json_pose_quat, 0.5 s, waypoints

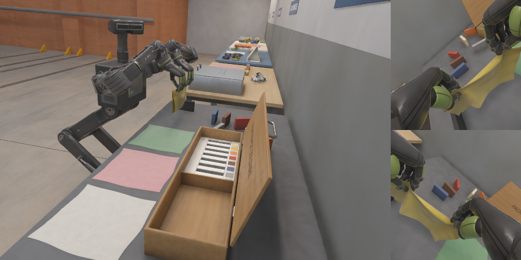R 402 -101 1004, 0 9 -100, 96 27 2, 0, tips 15 53 118, 22 56 125, 3 58 124, -12 50 120, -27 56 110. L 384 54 992, 2 -9 -100, -100 8 -3, 0, tips 16 -45 122, 22 -58 126, 4 -55 124, -12 -52 122, -28 -54 109. Base. Camera 898 -1363 1357, -27 88 -39, 95 32 7
{"right": {"position": [0.402, -0.101, 1.004], "rotation": [0.030, -0.604, -0.796, -0.035], "gripper": 0.000, "thumb": [0.015, 0.053, 0.118], "index": [0.022, 0.056, 0.125], "middle": [0.003, 0.058, 0.124], "ring": [-0.012, 0.050, 0.120], "little": [-0.027, 0.056, 0.110]}, "left": {"position": [0.384, 0.054, 0.992], "rotation": [0.022, 0.678, -0.733, 0.040], "gripper": 0.000, "thumb": [0.016, -0.045, 0.122], "index": [0.022, -0.058, 0.126], "middle": [0.004, -0.055, 0.124], "ring": [-0.012, -0.052, 0.122], "little": [-0.028, -0.054, 0.109]}, "base": [0.000, 0.000, 0.000]}

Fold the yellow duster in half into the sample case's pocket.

{"right": {"position": [0.401, -0.099, 1.004], "thumb": [0.019, 0.068, 0.109], "index": [0.020, 0.041, 0.118], "middle": [0.004, 0.051, 0.121]}, "left": {"position": [0.384, 0.057, 0.992], "thumb": [0.017, -0.055, 0.118], "index": [0.020, -0.049, 0.122]}, "base": [0.002, -0.014, 0.000]}
